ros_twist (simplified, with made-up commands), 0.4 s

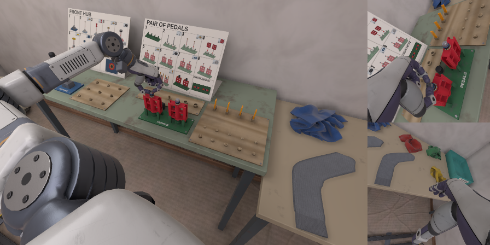R 425 -441 254, 0 0 -100, 100 0 0, 96, tips 15 -12 123, 21 106 124, 4 106 125, -13 107 122, -28 104 102. L 395 559 116, 0 0 -100, -94 35 0, 1, tips 18 -35 106, 19 -58 109, 7 -45 63, -10 -42 56, -22 -42 51. Base. Head 47 46. Camera 104 59 535, 47 51 -72, 74 -68 0

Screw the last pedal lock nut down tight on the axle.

right_twist: {linear: {x: 0.000, y: 0.000, z: 0.000}, angular: {x: 0.00, y: 0.00, z: 0.00}}
right_gripper: {position: 0.096}
right_thumb: {thumb_x: 0.000, thumb_y: 0.000, thumb_z: 0.000}
right_index: {index_x: 0.000, index_y: 0.000, index_z: 0.000}
right_middle: {middle_x: 0.000, middle_y: 0.000, middle_z: 0.000}
right_ring: {ring_x: 0.000, ring_y: 0.000, ring_z: 0.000}
right_little: {little_x: 0.000, little_y: 0.000, little_z: 0.000}
left_twist: {linear: {x: 0.000, y: -0.006, z: -0.001}, angular: {x: 0.01, y: 0.00, z: -1.96}}
left_gripper: {position: 0.000}
left_thumb: {thumb_x: 0.000, thumb_y: 0.000, thumb_z: 0.000}
left_index: {index_x: 0.000, index_y: 0.000, index_z: 0.000}
left_middle: {middle_x: 0.000, middle_y: 0.000, middle_z: 0.000}
left_ring: {ring_x: 0.000, ring_y: 0.000, ring_z: 0.000}
left_little: {little_x: 0.000, little_y: 0.000, little_z: 0.000}
cmd_vel: {linear: {x: 0.000, y: 0.000}, angular: {z: 0.000}}
head: {pan: 0.00, tilt: 0.00}
